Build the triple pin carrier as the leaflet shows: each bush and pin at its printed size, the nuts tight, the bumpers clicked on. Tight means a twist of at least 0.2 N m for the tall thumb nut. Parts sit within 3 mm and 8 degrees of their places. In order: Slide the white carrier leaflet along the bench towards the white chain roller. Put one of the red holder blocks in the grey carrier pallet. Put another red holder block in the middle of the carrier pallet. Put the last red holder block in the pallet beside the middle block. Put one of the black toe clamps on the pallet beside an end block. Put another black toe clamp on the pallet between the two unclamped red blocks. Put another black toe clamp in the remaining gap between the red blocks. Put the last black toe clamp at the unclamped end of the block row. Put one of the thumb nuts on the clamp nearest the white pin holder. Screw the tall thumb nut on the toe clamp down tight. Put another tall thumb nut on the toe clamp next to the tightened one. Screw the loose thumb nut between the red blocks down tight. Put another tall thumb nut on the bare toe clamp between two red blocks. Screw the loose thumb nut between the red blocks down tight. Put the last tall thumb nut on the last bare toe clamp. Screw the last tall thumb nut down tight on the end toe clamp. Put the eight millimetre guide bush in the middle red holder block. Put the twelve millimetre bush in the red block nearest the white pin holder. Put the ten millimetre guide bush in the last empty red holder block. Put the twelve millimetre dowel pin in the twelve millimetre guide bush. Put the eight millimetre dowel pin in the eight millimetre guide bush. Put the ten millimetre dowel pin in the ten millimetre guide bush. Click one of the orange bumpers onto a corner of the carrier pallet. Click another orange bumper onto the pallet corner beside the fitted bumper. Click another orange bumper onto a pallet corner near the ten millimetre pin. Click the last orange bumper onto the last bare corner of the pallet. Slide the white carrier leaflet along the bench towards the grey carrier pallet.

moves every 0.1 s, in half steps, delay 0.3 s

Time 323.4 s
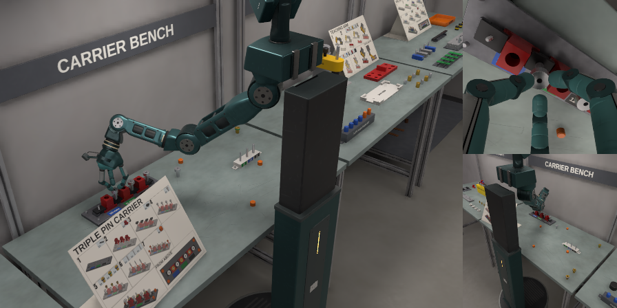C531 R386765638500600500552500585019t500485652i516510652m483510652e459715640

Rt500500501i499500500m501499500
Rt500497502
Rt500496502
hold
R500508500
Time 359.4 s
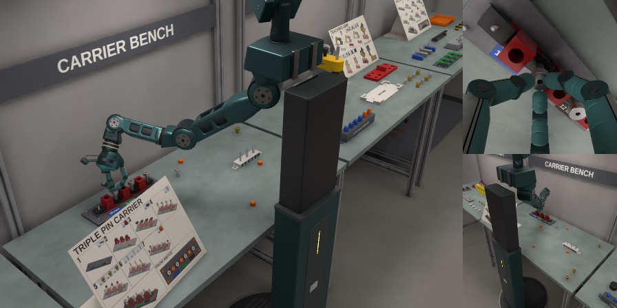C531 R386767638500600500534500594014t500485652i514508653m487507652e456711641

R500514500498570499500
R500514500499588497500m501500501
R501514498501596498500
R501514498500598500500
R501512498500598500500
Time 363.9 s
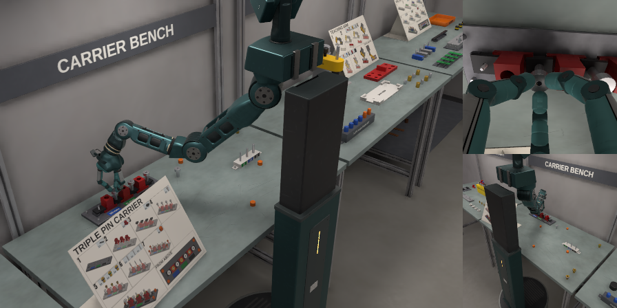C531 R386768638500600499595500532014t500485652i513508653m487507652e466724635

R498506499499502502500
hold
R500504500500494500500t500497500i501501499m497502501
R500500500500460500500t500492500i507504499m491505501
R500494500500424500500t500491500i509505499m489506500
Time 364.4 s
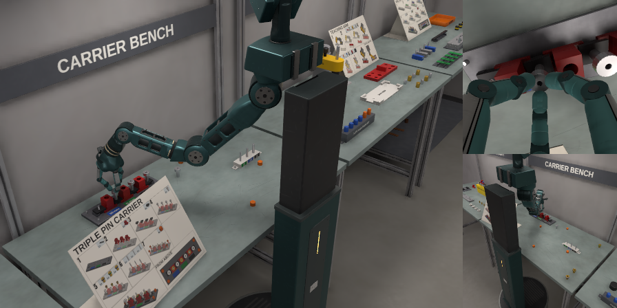C531 R386768638500600499600500508014t500485652i514508653m487507653e467725632

R497492501499408502500i506504500m493504499
R499494502499404502500m498501499
R499498502499404502500
R497500501499406502500
R498504499499418502500
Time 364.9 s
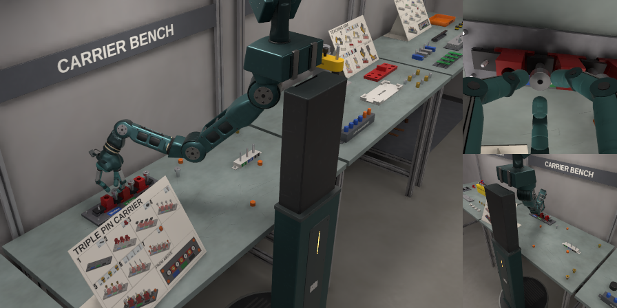C531 R386767638501600500579500561033t500476652i521512652m478513653e462720638

R499506502500430500500
R499508502500440500500
R500512500500464500500
R503516499t500503500i498499500m503498500
R502514501t500503499i498499499m503498499
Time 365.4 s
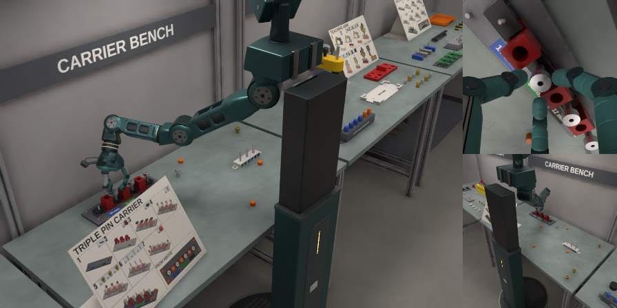C531 R385768638500600500513500599033t500475652i521512652m478513652e451702642

R500508500t500509497i490494496m511494496
Rt500504500i497498500m503498500
Rt500498501i502501502m498501501
Rt500506498i492496497m509495496
Rt500515492i481489488m520488488
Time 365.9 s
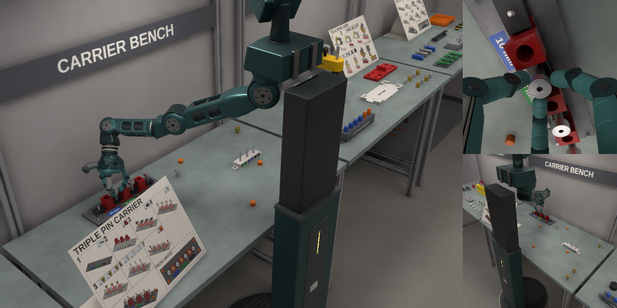C531 R386771638500600500503500600024t500479651i518510651m482510651e449698642

Rt500521488i474485482m527485482
R499500502500506500500
R499498502500526500500t500519490i476486484
R500498500500544500500
R500498500500552500500
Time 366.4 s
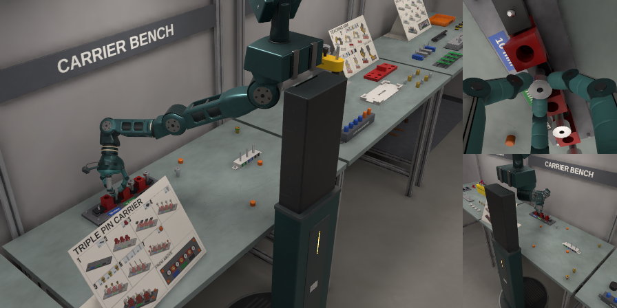C531 R386771638500600500505500600020t500482651i516509650m484509651e450699642

R500498500500558500500
R499500502500578500500
R500500500502600501500
R500498500502610501500
R500498500499604502500
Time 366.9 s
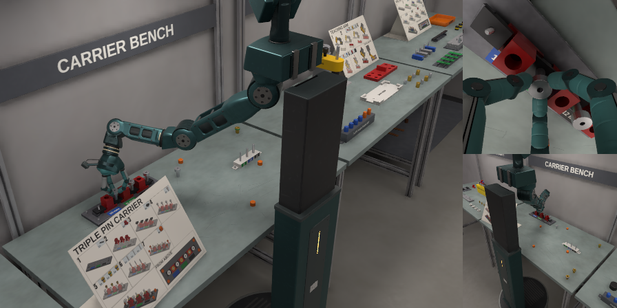C531 R386771638501600499557500582020t500482651i516509650m484509651e460716639

R500498500499564502500
hold
hold
R500498500500500500500
R500498500500504500500
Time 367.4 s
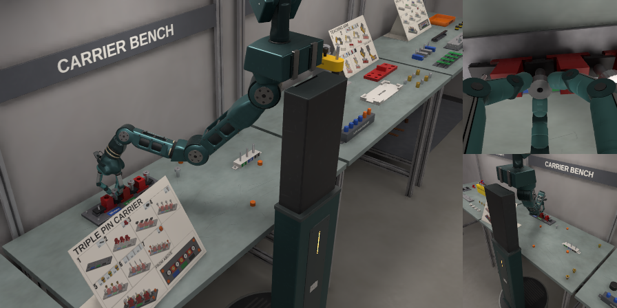C531 R385771638500600499596500526020t500482651i516509650m484509651e467725634

R500498500500522500500
R500498500500538500500
R500498500500528500500
hold
hold
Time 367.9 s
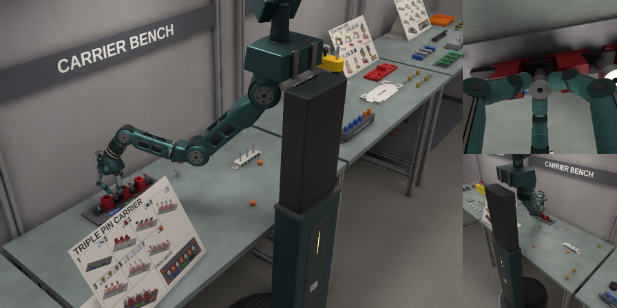C531 R385771638500600499599500516020t500482651i516509650m484509651e467725633

Rt500514493i482490489m519489488
Rt500505498i493496497m507496497
Rt500499500i501500500m499500500
Rt500499500
Rt500499500i501500500m499500500
hold
R500500500500494500500
R500496500500460500500t500500499i499500499
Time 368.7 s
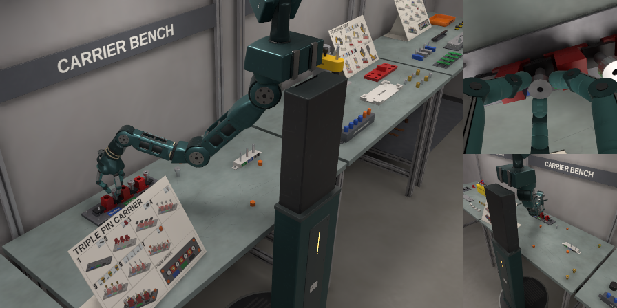C531 R385771638500600499600500508025t500480651i518511651m482510651e468726632

R502492501501424498500m501499499
R501494503500408500500
R499500502499404502500t500501500
R500500500500402500500
R500500500500406500500
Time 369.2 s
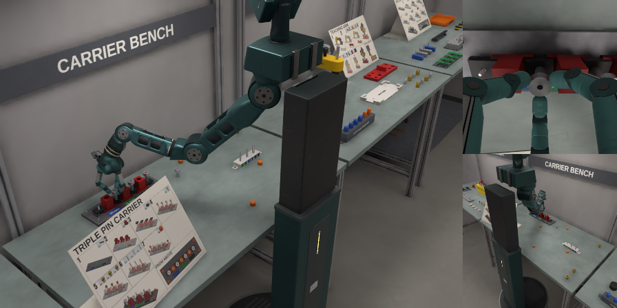C531 R386770638500600500589500545025t500479651i518511651m482510651e466724635

R500500500498422499500
R500502500498438499500
R499502502500444500500
R499502502500458500500t500498501i502501501m498501501
R500504500500480500500t500504498i494497498m507496497
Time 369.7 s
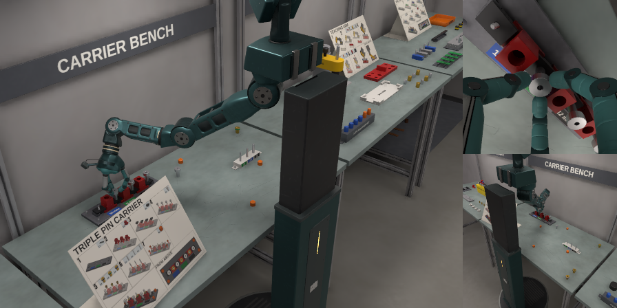C531 R386770638500600500522500598025t500480651i518511650m482510651e454708641

Rt500513495i485491493m517490492
Rt500517492i479488488m522487487
R500502500500512500500t500513495i484491492m517490491
R500500500500534500500t500512494
R500500500500550500500t500513494i484491491m518489490
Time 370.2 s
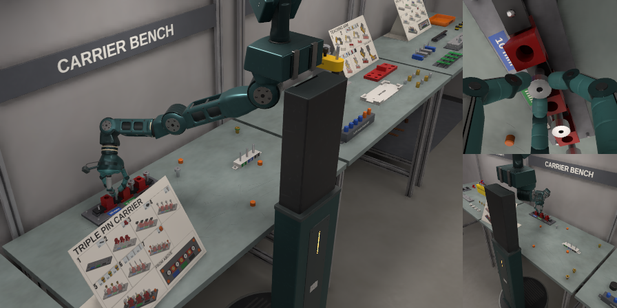C531 R385771638500600500503500600022t500481651i516509650m483510651e449698642

R500502500500554500500t500516492i481489488m521488487
R500502500500562500500t500519490i477487485m524486484
R500502500500586500500
R500500500500604500500
R500500500500610500500
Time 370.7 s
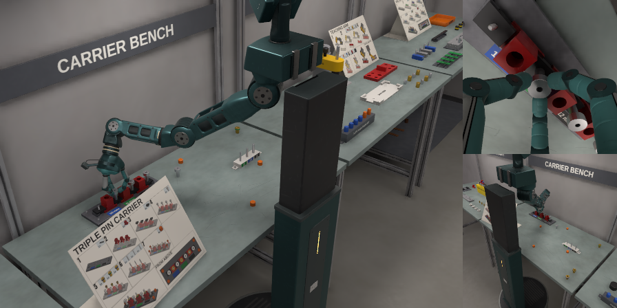C531 R386771638500600500540500592020t500481651i516509650m484509650e456711641

R500500500500594500500
R500500500499552502500
R498500499501518503500
hold
hold
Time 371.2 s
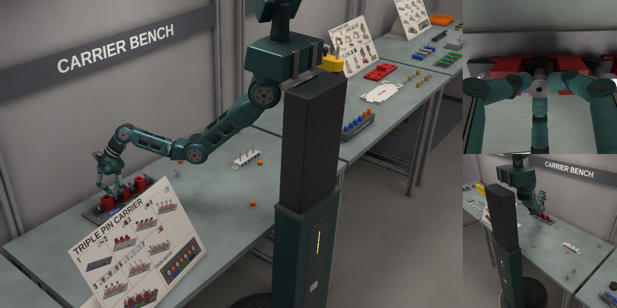C531 R386771638500600499595500530020t500481651i516509650m484509650e466724635

R498500499501524498500
R498500499501542498500
R498500499500530500500
hold
hold
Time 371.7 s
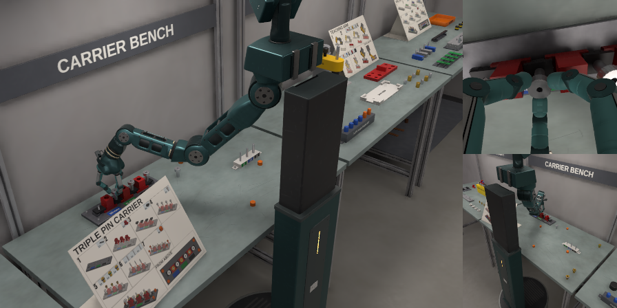C531 R386771638500600500599500513020t500481651i516509650m484509650e467725633

R498500499500504500500t500514493i483490490m518489489
Rt500505498i494496497m507496497
R498500499500496500500t500499500i501500500m501500500
R501496498500462500500t500499500m500500499
R501494498500424500500m501500500
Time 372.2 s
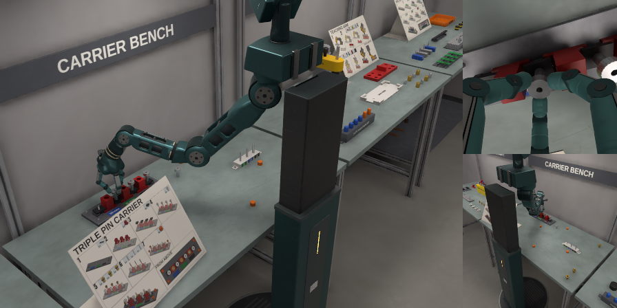C531 R386771638500600500600500508021t500481651i516509650m483510651e468726632

R500496500500408500500
R499498502500404500500
R499498502498404499500m501499499
R500498500498408499500
R500500500499422502500
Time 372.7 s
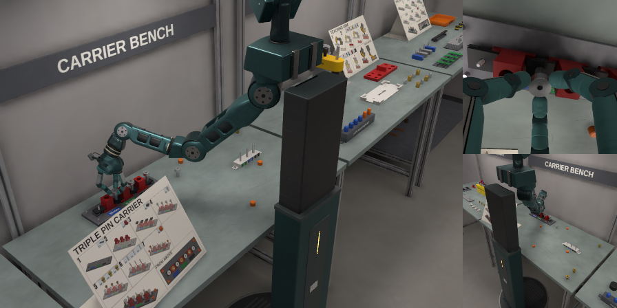C531 R386770638500600500580500561025t500479651i518510651m482510651e465723636

R500502500499438502500
R499504502500444500500i498499499
R499502502500458500500t500502499i496498499m504498499
R500502500500480500500t500507498i491495497m510494496
R501504498t500512495i486492493m516491492
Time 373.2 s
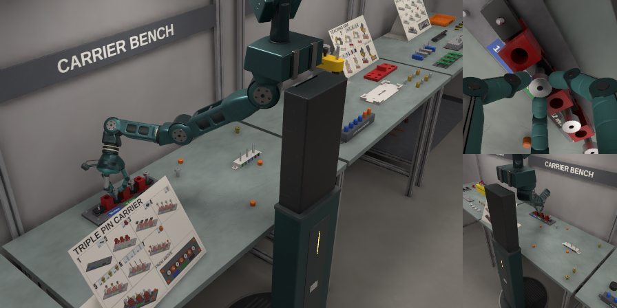C531 R385770638499600500517500599025t500479651i518510651m482510651e454708641

Rt500514494i483490491m518489490
R500502500498514499500t500516492i481489488m521488487
R500502500499534497500t500518491i478487486m523486485
R500502500501548498500t500518490i477487485m524486484
R500502500500554500500
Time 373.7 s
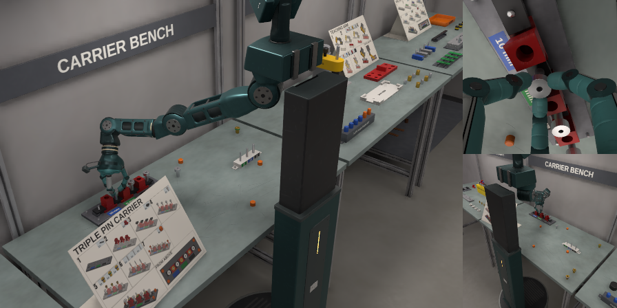C531 R385771638499600500504500600021t500481651i516509650m484510651e449699642

R500502500500564500500
R500502500500586500500
R503502499500606500500
R501502496502614501500t500520490i480488487
R499500497502596501500
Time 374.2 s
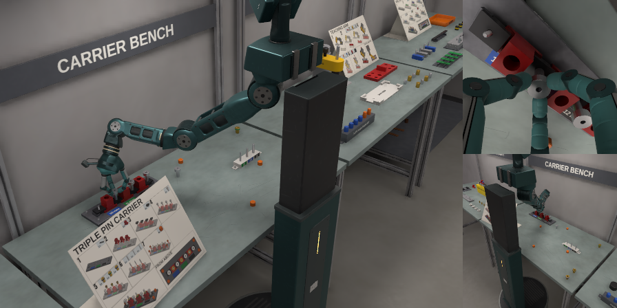C531 R385771638500600500552500585020t500480651i514508649m483510650e458713640

R498500495499554502500
hold
hold
R498500499500524500500
R499500497500542500500
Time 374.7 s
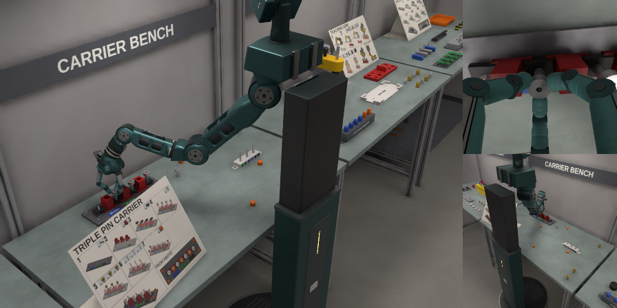C531 R386771638500600499596500527020t500481651i515509650m484509650e467725634

R499500497502530501500
Ri478487485m524485484
R500500500500504500500m523485484
hold
Rt500514493i482490490m518488489
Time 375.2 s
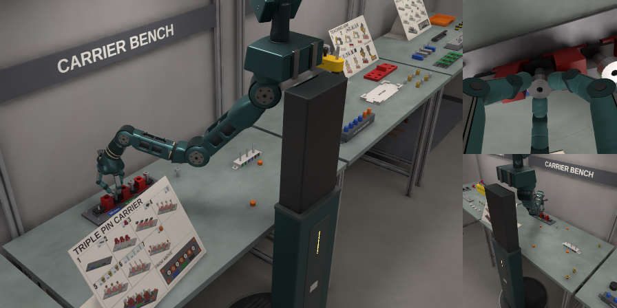C531 R386771638500600500600500509021t500481651i516509650m484509650e468726632

R500498500t500505498i494496497m507496497
Rt500499500i501500500m499500500
R498498499t500499500
Rt500499500i501501500m499501500
R500498500
hold
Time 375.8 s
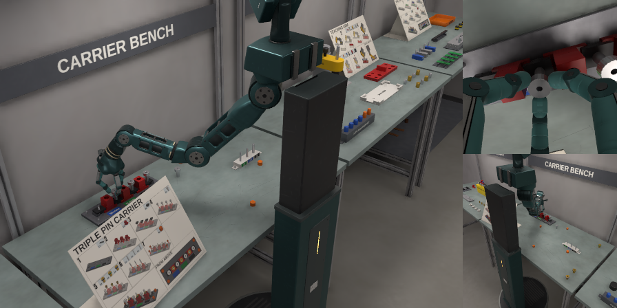C531 R385771638500600500600500508025t500479651i518510651m482510651e468726632

R500498500t500498499i501500499m499501499
R502484501t500497499i502501499m498501499
R505470504t500498500i502501500m498501500
R519474518t500497501i503501501m497501501
R538486535500502500500t500497502i503502502m497502502
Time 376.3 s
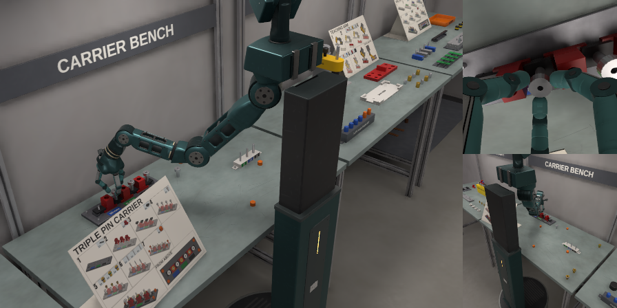C531 R386770638500600500600500507027t500478651i519511650m481511650e468726632

R562496555500504500500t500497501m497502501
R579500572500506500500t500498501i503501501m497501501
R590502581499506497500t500498500
R594500583499508497500
R593500585501510498500
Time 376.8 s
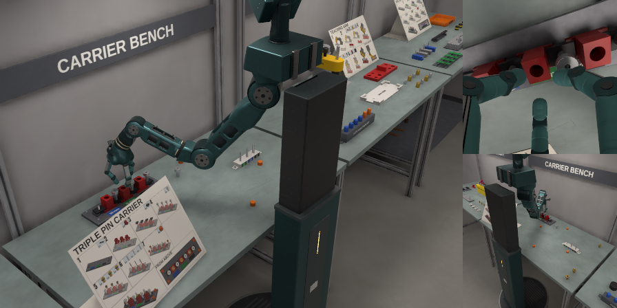C531 R396765647499600500600501505036t500473652i523513652m477513652e473730635

R593502585501512498500
R593502585501514498500
R592504582501516498500
R582510574499514497500
R566518561499512497500
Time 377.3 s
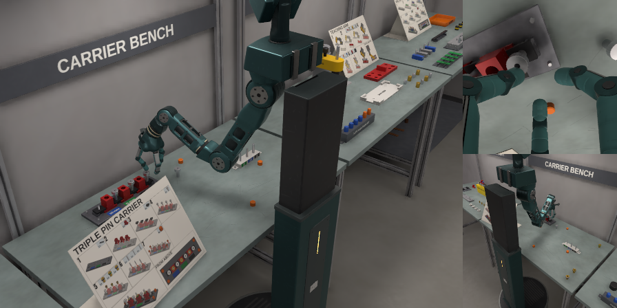C531 R422765670499600500600501496039t500472652i524514652m476514652e490739643

R543528539501508498500
R522534520
R508524507500502500500
R501508503500502500500
R500502500
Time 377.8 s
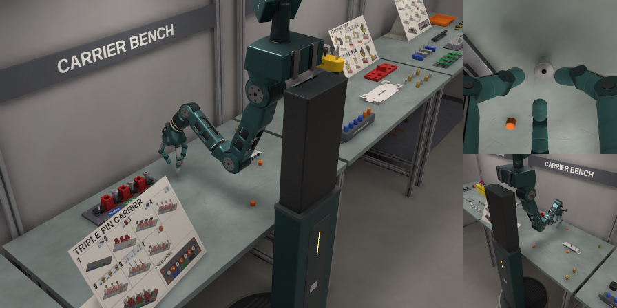C531 R439770686500600499599500485039t500472652i524514652m476514652e501742646

hold
hold
hold
R497510501503500499500
R497520501t500502500i498499500m502499500
R497524501t500504500i496498500m504498500
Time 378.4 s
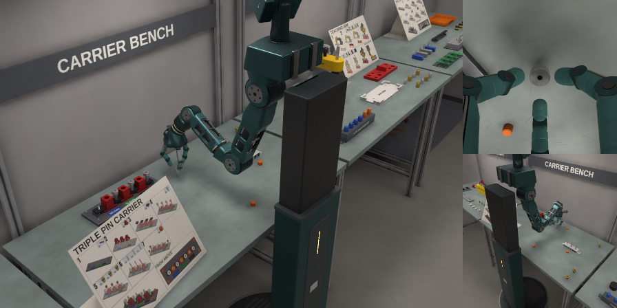C531 R440772687500600499599500484039t500472652i524514652m476514652e503743645

R499524502t500504500
R500516500t500504500i496498500m504498500
Rt500504500i496498500m504498500
Rt500504500i496498500m504498500
Rt500504500i496498500m504498500
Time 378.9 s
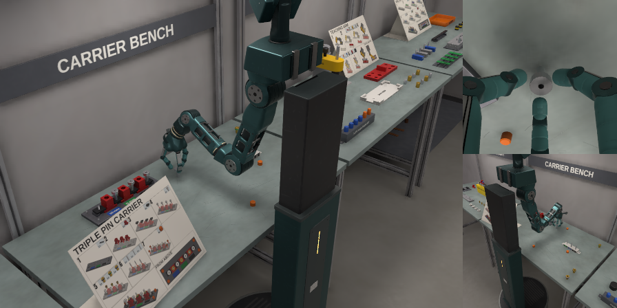C531 R439777687500600500599500484032t500475652i521512652m479512652e503743644

Rt500504500i501500500m499500500
Rt500501500i497498499m503498499
R498496499t500505497i490494495m510495495
R497480497500498500500t500510495i484491492m516491492
R490456492500494500500t500512494i483490491m517491491
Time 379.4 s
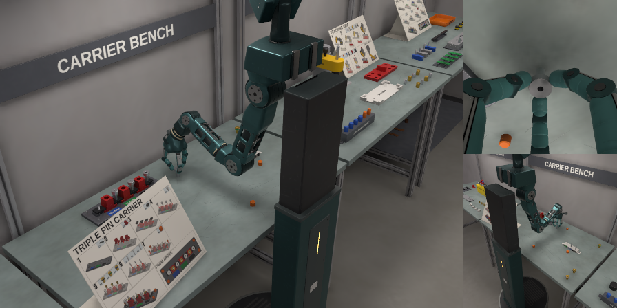C531 R440778687500600500599500484025t500481653i519511653m482511653e504744644

R474428474500484500500
R455404456500472500500
R433390436500460500500
R418388420498450499500
R410388412499446497500
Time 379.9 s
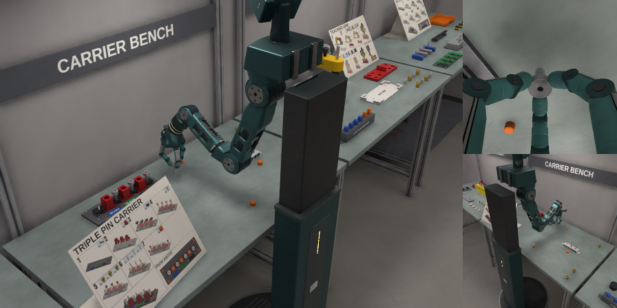C531 R437769684500600501600500490021t500481651i517510652m484509652e500742646

R409392410501446498500
R409412410498448499500
R411438410497450501500
R411466410497452501500
R411488410500454500500
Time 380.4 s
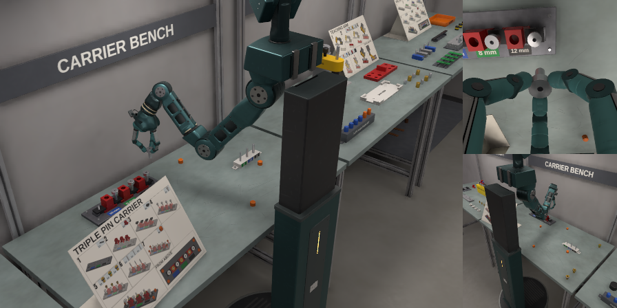C531 R415739663500600501594499535021t500481651i517510652m484509652e474727649

R408498412499454502500
R410500412499456502500
R418500420499462502500
R429500431499468502500
R450502452499476504500
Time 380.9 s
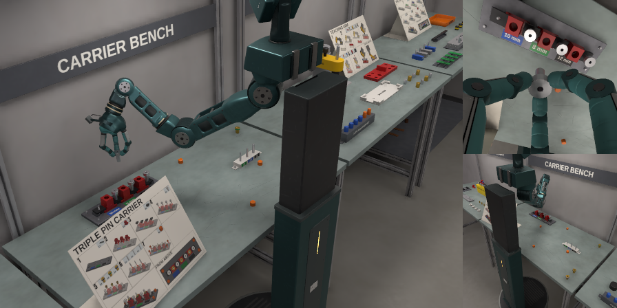C531 R390730638501600501568499573021t500481651i517510652m484509652e455709640

R470502473499486504500
R487502490
hold
hold
hold
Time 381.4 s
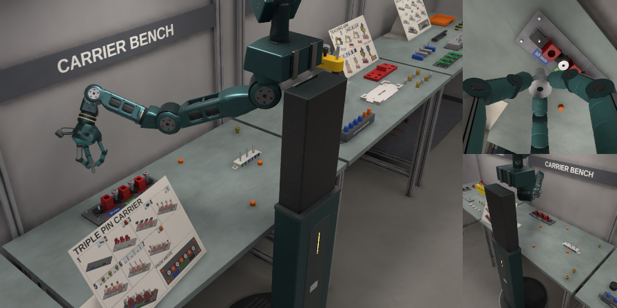C531 R374730622501600501546499589021t500481651i517510652m484509652e445691632

hold
R500502500
R500512500e499510502
R500528500e500526500
R502540501e500538500
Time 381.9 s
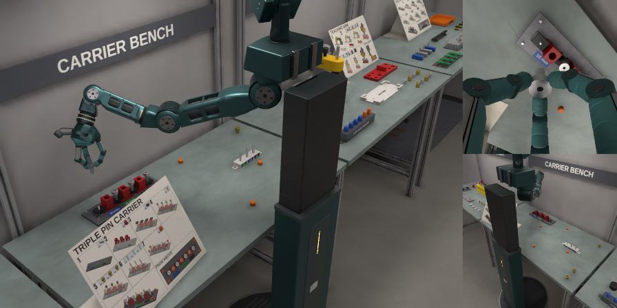C531 R373730622500600501546500589021t500481651i517510652m484509652e445691632

R500544500e500538500
R500536500e500534500
R500530500e499532502
R500532500e497534501
R500536500e497536501
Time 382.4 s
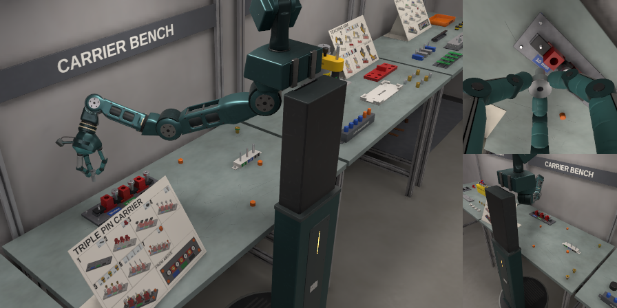C531 R373740622500600501546499589021t500481651i517510652m484509652e445700632

R500538500e500538500
R500536500e500536500
R502532501e499534502
R502530501e499532502
R500532500e499532502
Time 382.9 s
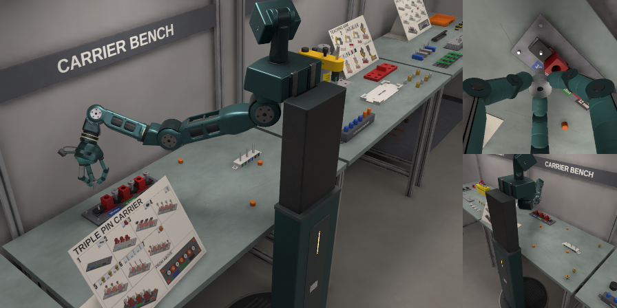C531 R373750622500600501546500589021t500481651i517510652m484509652e445708632

R500532500e497532501
R500528500e497532501
R500518500e497526501
Re497514501
hold
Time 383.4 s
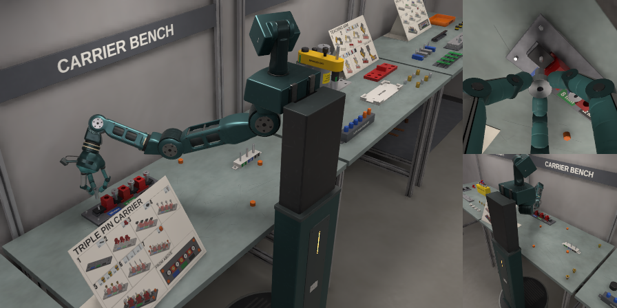C531 R373759622500600501546499589021t500481651i517510652m484509652e445717632

hold
hold
hold
R501514503
R501522503500498500500
R501516503
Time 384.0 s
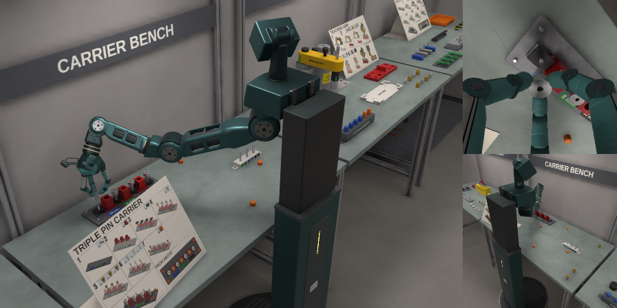C531 R373760622500600501546500589021t500481651i517510652m484509652e444721632

R500506500
hold
hold
hold
R499508502
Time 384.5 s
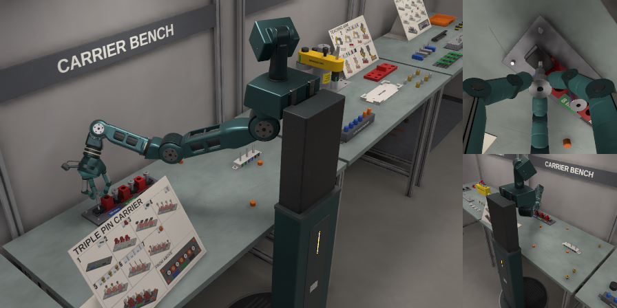C531 R373763622500600501545500589021t500481651i517510652m484509652e445722632

R499516502
R499518502
R499514502
R500512500
R500512500
